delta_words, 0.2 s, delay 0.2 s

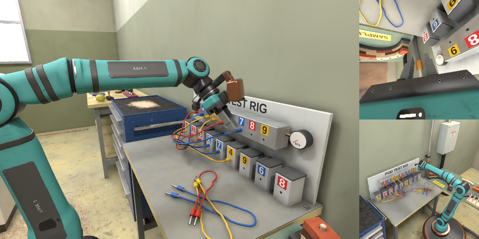R 174 211 631, 56 77 -31, 50 -1 87, 27. Camera 479, -1 28 96, 100 2 0

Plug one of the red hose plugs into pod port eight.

R left 28 down 28 near 39 cw 20
